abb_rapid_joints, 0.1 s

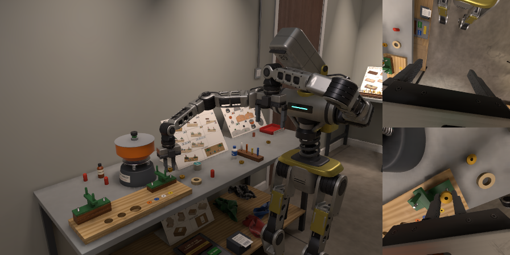R joints 84 59 -104 65 96 -71 -70, 492 -461 106, 0 0 -100, -97 26 0, 27. L joints 116 8 -79 106 -61 96 -79, 276 -38 392, 0 0 -100, 0 100 0, 110. Torso joints 474. Base. Camera 1317 659 773, -62 -72 -31, -75 66 -3
T_ROB_R: MoveAbsJ [84.0,59.0,-104.2,64.8,95.7,-71.3,-69.6], vmax, fine, tool0;
T_ROB_R: g_MoveTo 27.2;
T_ROB_L: MoveAbsJ [116.1,8.4,-79.4,105.8,-61.1,95.7,-78.6], vmax, fine, tool0;
T_ROB_L: g_MoveTo 110.0;
Set_torso [474.3];
Set_base [0.0,0.0,0.0];

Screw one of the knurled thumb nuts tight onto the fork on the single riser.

T_ROB_R: MoveAbsJ [84.2,58.2,-107.3,64.2,97.3,-68.8,-69.8], vmax, fine, tool0;
T_ROB_R: g_MoveTo 17.2;
T_ROB_L: MoveAbsJ [116.1,8.5,-79.4,105.8,-61.0,95.7,-78.6], vmax, fine, tool0;
Set_base [-0.1,0.0,0.0];
